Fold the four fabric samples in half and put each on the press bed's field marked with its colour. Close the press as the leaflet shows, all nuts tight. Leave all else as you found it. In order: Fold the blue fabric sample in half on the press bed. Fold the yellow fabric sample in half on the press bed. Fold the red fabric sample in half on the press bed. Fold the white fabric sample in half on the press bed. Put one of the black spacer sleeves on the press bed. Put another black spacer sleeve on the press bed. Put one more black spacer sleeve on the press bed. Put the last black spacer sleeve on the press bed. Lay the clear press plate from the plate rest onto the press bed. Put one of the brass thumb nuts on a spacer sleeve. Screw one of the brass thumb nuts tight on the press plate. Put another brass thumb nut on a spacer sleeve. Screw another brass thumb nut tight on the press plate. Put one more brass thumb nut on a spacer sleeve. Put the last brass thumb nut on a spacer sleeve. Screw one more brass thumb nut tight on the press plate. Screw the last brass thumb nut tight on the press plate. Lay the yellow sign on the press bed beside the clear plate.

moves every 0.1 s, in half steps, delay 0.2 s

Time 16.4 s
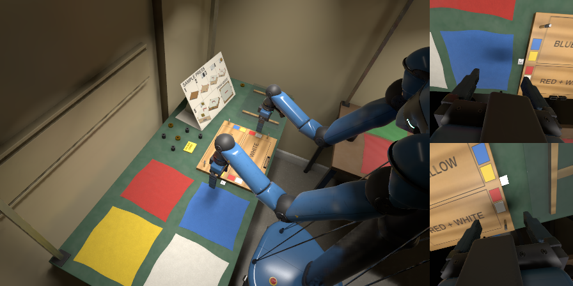C549 R584749501500600500551500586094e638704445 L520737404500600500551500586094e577701353

hold
E509499
E531498
E562496
E595493
E621491
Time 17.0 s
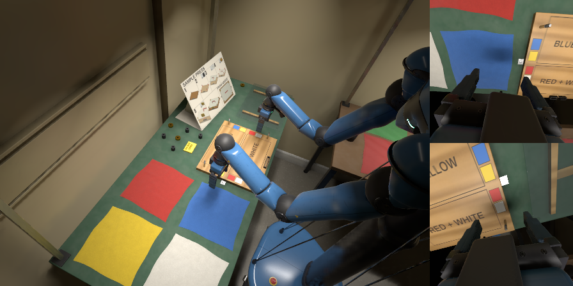C549 R584749501500600500551500586094e638704445 L520737404500600500551500586094e577701353

E638490
E642490
E634491
E614492
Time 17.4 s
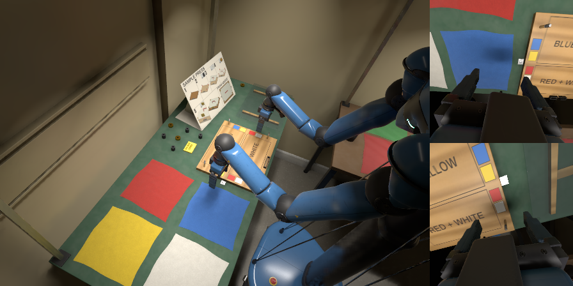C549 R584749501500600500551500586094e638704445 L520737404500600500551500586094e577701353

E583494
E548497
hold
hold
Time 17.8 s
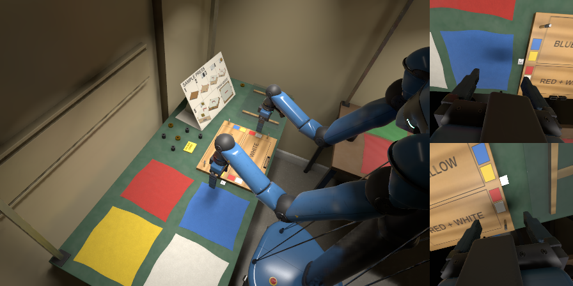C549 R584749501500600500551500586094e638704445 L520737404500600500551500586094e577701353

hold
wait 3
E498500
E482502
E454506
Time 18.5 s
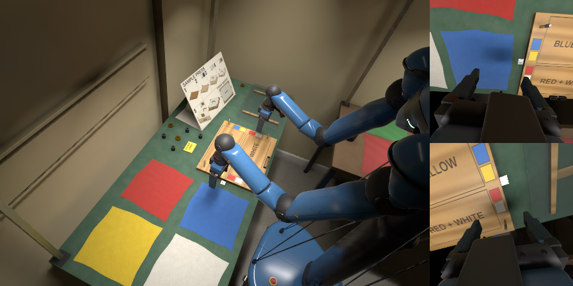C549 R584749501500600500551500586094e638704445 L520737404500600500551500586094e577701353

E420510
E390514
E369517
E359518
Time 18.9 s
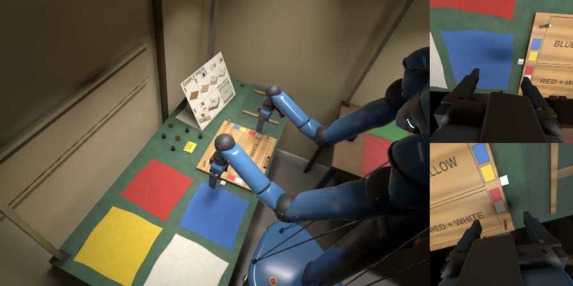C549 R584749501500600500551500586094e638704445 L520737404500600500551500586094e577701353

E364518
E381516
E409512
E444507
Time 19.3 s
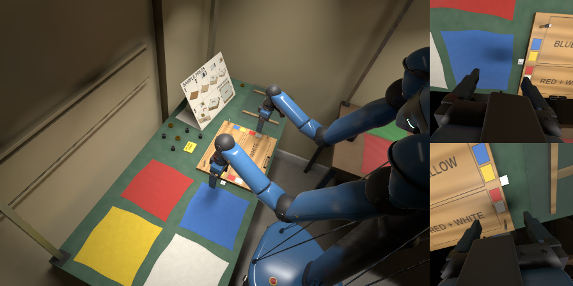C549 R584749501500600500551500586094e638704445 L520737404500600500551500586094e577701353

hold
hold
hold
hold
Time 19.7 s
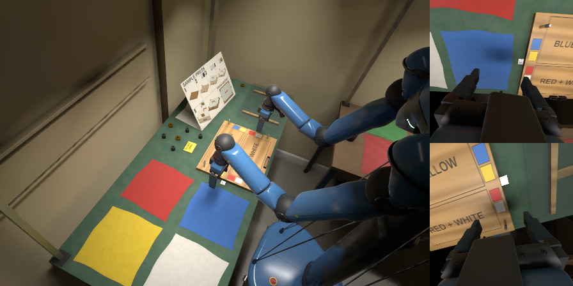C549 R584749501500600500551500586094e638704445 L520737404500600500551500586094e577701353

hold
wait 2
B504498505
B511494513
B519489521
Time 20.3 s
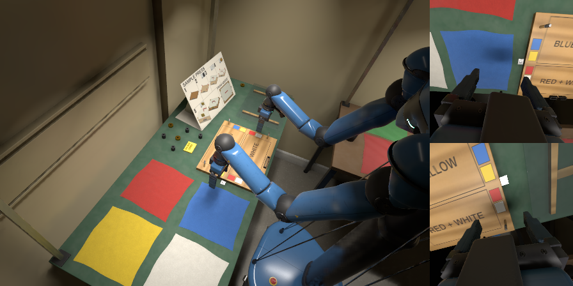C549 R583749501500600500551500586094e637704445 L519737404500600500551500586094e577701353

R496504505 B524486527
B526486529
B524487526
L501498497 B519490521
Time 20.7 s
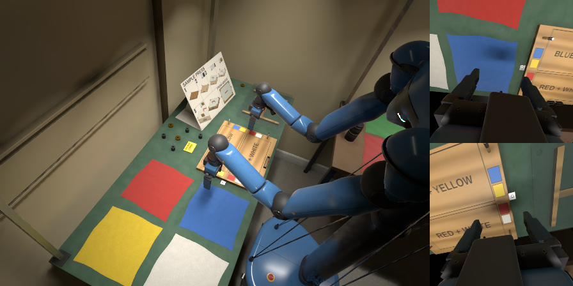C549 R564749506500600500543500590094e625704453 L509738404500600500543500590094e572701357

B511494513
hold
hold
hold
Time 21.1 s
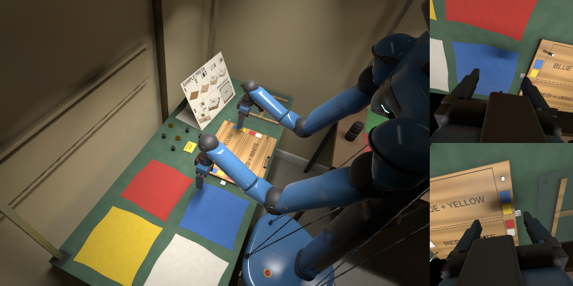C549 R557749507500600500540500592094e618704457 L505738403500600500540500592094e569701359

hold
hold
hold
hold
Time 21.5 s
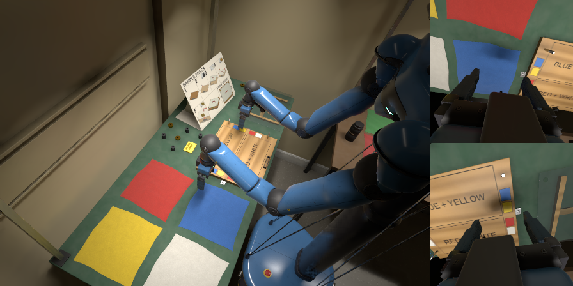C549 R557749507500600500540500591094e618704457 L506737402500600500540500592094e569701359

hold
hold
R499498483500494500460 L501498488500506500460
R493498464500486500460 L500500476500514500460
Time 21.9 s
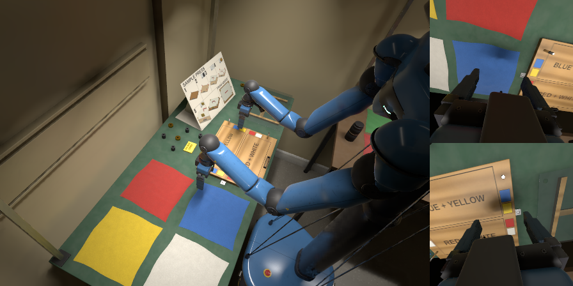C549 R557749507500600500540500591094e618704457 L506737403500600500540500592094e569701359

R488498444500478500460 L499502463500522500460
R486496432500472500500 L501502452500528500500
R485496421500468500463 L502502445500530500460
R484494418500466500500 L500502445500532500473
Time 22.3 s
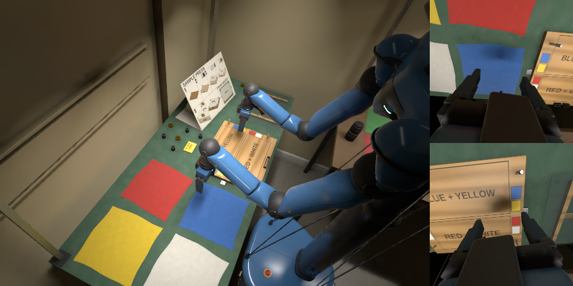C549 R555748496500600500525500597070e620706452 L506738395500600500554500584075e571703355

R484496418500464500500 L502504449500534500500
R482498418498464501500 L501506452501534502500
R482500418498466501500 L501508452498534501500
R483498420500466500500 L500506454498534501500
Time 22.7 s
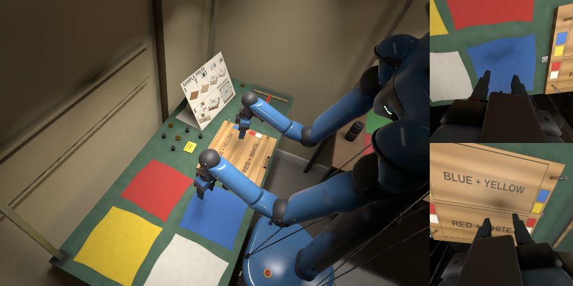C549 R551747477500600500498500600048e622707445 L506738383500600501574500567048e574706350

R481498423500464500500 L503506457500534500500
R481498423497464499500 L504506459500534500500
R481498423497466499500 L505506463498534501500
R482498425500466500500 L505506467498534501500
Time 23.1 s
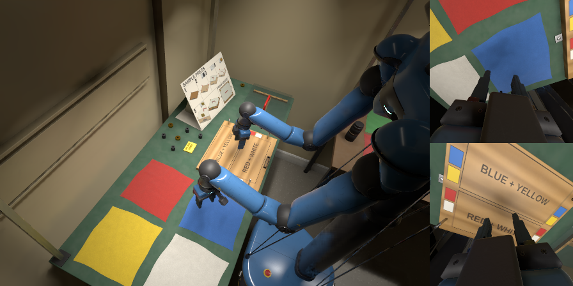C549 R546747458500600500468500595048e622708440 L506740372500600501591500542048e577707346

R482500425500466500500 L504508470499534498500
R480500426498466501500 L505510472499534498500
R479498428498464501500 L506512473500534500500
R479498428500464500500 L507512475500534500500
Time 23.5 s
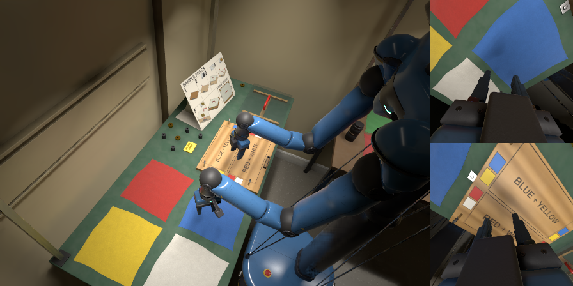C549 R543747443500600500447500585048e620707436 L507742367500600500598500520048e579708343

R479498428500466500500 L508512479500534500500
R480500430498466501500 L508514483498532501500
R480500430498464501500 L508514488498534501500
R480500430498466501500 L509516490500534500500
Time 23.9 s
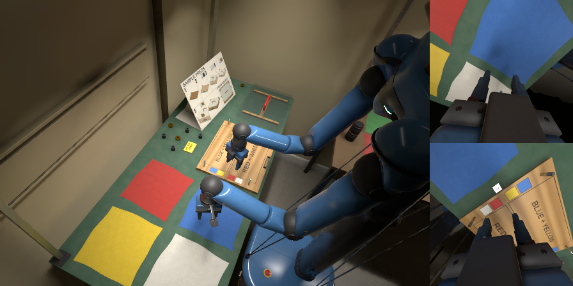C549 R537747425500600500424500565048e616706432 L509745362500600500600500491048e583709341

R476514425500470500500 L511526491500530500500
R474528422500474500500 L512536493500524500500
R478536431498480501500 L508540494500520500500
R483540446498484501500 L507538495500516500500
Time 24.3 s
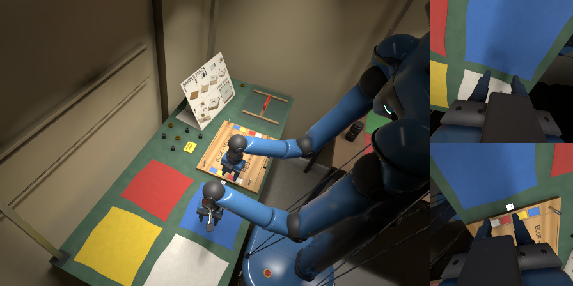C549 R532751408500600500411500546048e610703426 L511752360500600500595500470048e586710340

R486534463500488500500 L505530498501512502500
R491524474500492500500 L504522498501508502500
R496510486 L502512499500504500500
hold
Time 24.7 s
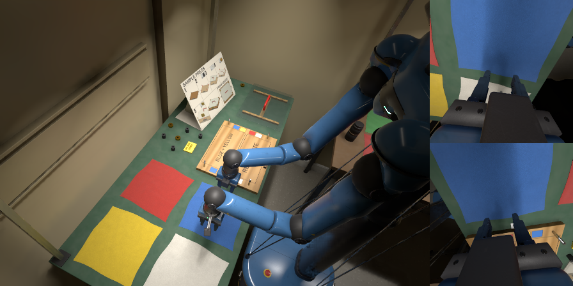C549 R529758401501600501408500539048e606701422 L512758359500600500592500462048e589710339

R500500500
hold
R501504502 L500504500
R499526503 L501526502
R497552503498498501500 L499550503
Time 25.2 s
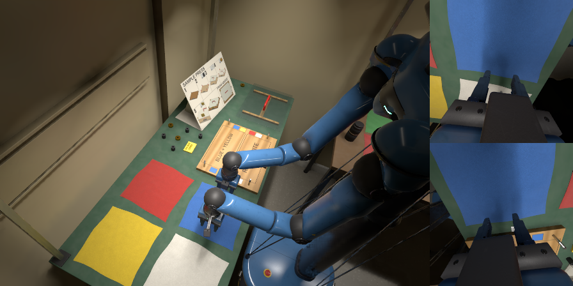C549 R529758400500600500408500539048e606701422 L512758359500600500592500462048e589710339

R497562503 L499560503
R497558503 L499558503
R499534503501500502500 L499536503
R500510500
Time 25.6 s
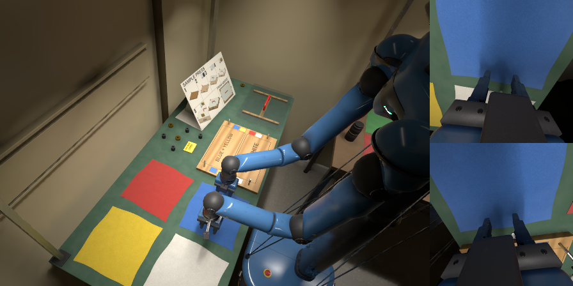C549 R529770401500600500408500538048e605701423 L512769359500600500592500462048e589710339

hold
hold
hold
hold
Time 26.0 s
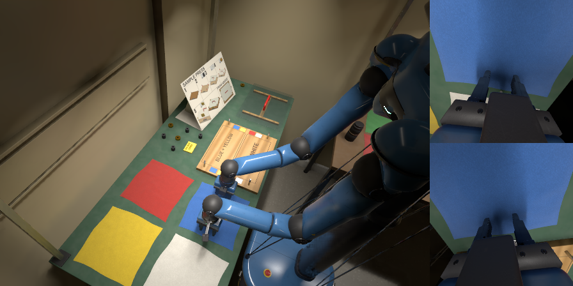C549 R529772401499600500408500538048e605701422 L512772360500600500592500462048e589710339

L500502500
R500502500 L502504499
R500504500 L502504499
L500504500
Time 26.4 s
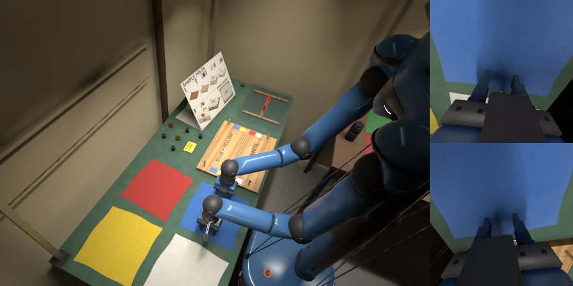C549 R529773401499600500408500538048e605701422 L512773360500600500592500462048e589710339

R500502500 L500506500
hold
R500504500
hold
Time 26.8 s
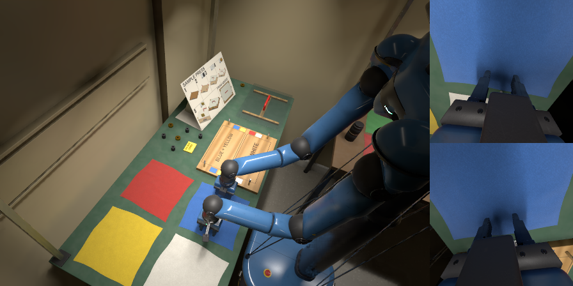C549 R529773401500600500408500538048e605700422 L512773360500600500592500462048e589710339

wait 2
R500504500500500500490 L500506500500500500490
R500506500500500500490 L500504500500500500490
R500504500500500500490 L500504500500500500490
L500506500
L500506500500500500490
R500506500500500500490 L500506500500500500490
R500506500500500500490 L500504500500500500490
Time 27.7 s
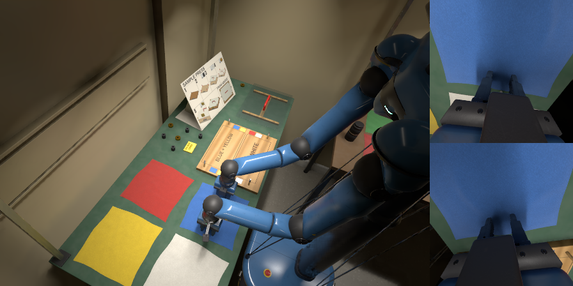C549 R529773401500600500408500538033e605700422 L512773360500600500592500462039e589710339

R498504501500500500490 L500504500500500500490
R499504503500500500490 L500506500500500500490
R499506503500500500490 L500506500500500500490
R500506500500500500490 L500504500500500500490
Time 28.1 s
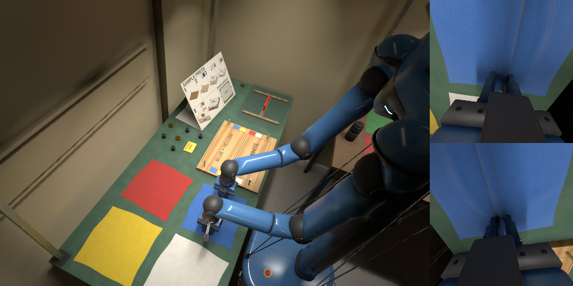C549 R529773401500600500408500538020e605700422 L512773360500600500592500462021e589710339

R500506500500500500494 L500504500500500500491
R501506502500500500494 L500506500499500498493
L499506498499500498495
R501506502
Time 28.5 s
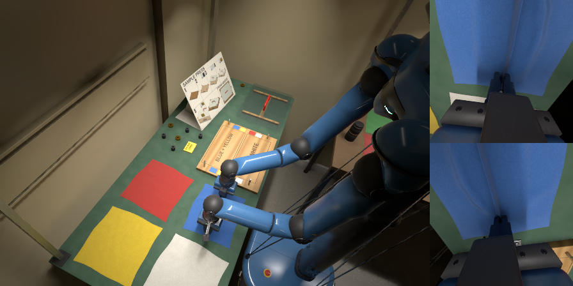C549 R529773401499600499407500538004e605700422 L512773360500600500592500462007e589710339

L501504497
R501504502
hold
R501506502
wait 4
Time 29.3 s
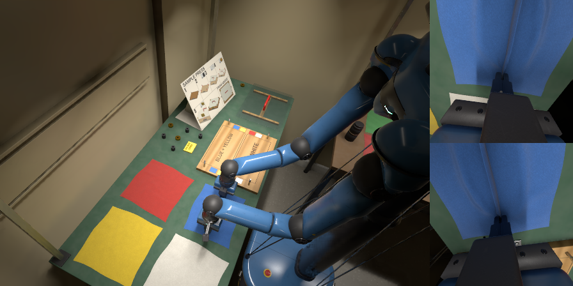C549 R529773401499600499407500538004e605700422 L512773360500600500592500461003e589710339

hold
R501504502
hold
R501506502
hold
hold
hold
hold
R501504502
hold
R501506502
hold
hold
hold
hold
R501504502
hold
R501506502
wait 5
R501504502
L501506497
R501506502
L501504497
hold
hold
hold
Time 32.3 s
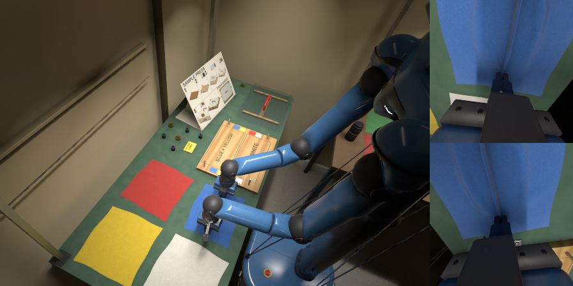C549 R529773401499600499407500538004e605700422 L512773360500600500592500461003e589710339

R501504502
hold
R501506502
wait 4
R501504502
hold
hold
hold
R501496502 L501496497
R501486502 L501486497
R501474502502500499500 L499474498
R503464503 L499464498
R503458501502502499500 L499458498
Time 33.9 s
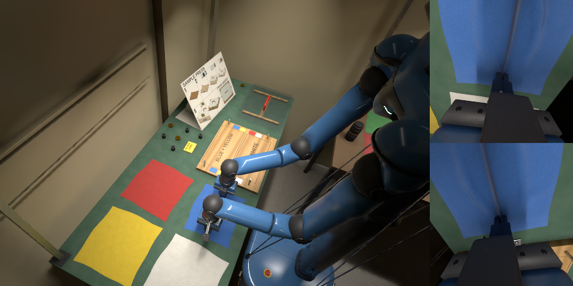C549 R529771401499600499407500538003e605701423 L512771360500600500592500462003e589710339

R503456501 L499456498
R501456502503500501500 L499454498501500502500
R501456502503500503500 L499454498502500504500
R501456502504500505500 L499454498501500508500
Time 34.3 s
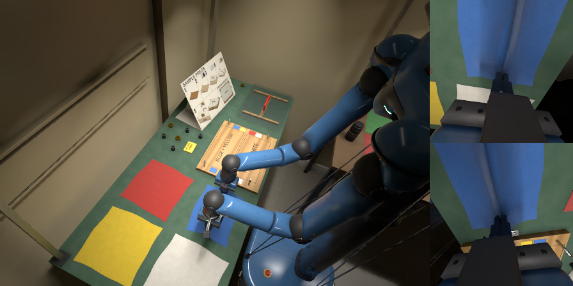C549 R529760401499600500408499539003e606701423 L512760360499600501592501461003e589710339

R499456503506500508500 L497454499502500510500
R499454503505500511500 L497454499505500511500
R501454502505500511500 L499454498505500511500
R500456500507500510500 L499454498503500512500
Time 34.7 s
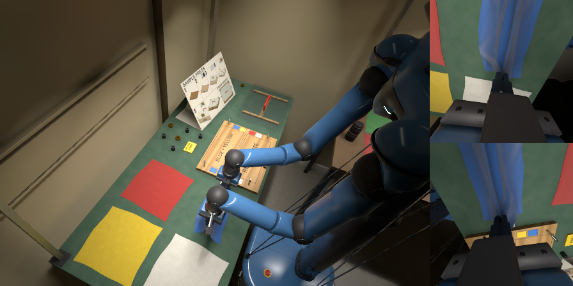C549 R529751401494600503408493538003e609702422 L511751360494600503592507462003e591711339

R502458499507500510500 L499454498503500512500
R500462500505500511500 L499460498504500509500
R501466502503500507500 L501466497503500507500
R503474501504500505500 L501474497502500505500
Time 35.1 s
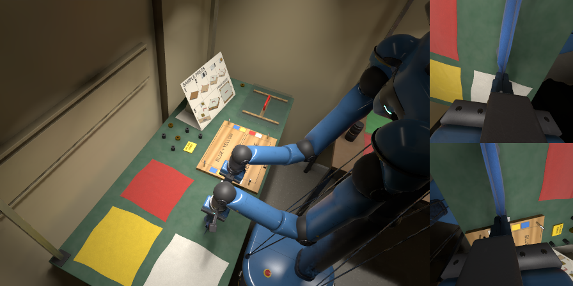C549 R529742401485599507409484538003e611703422 L512742360485599506591516462003e593711338

R500482500 L499482498501500506500
R500492500501500502500 L499490498
hold
L500498500500500500500
